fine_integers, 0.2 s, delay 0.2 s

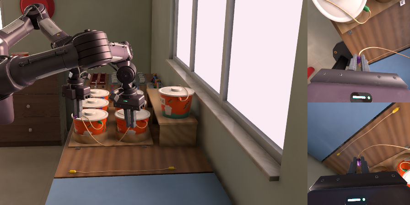R 538 -164 192, 13 8 -99, -56 83 -1, 12. L 395 44 191, 1 -1 -100, 56 -83 1, 12. Base. Camera -26 -1288 644, 49 83 -28, 86 -50 2
53804,-16412,19156,-8792,28664,529,1160,39512,4426,19118,29995,9117,60,1160,0,0,0

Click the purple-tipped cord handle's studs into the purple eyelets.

47408,-15766,21597,-15976,25677,1111,761,43006,9620,21486,26647,16536,33,760,2,7,-3
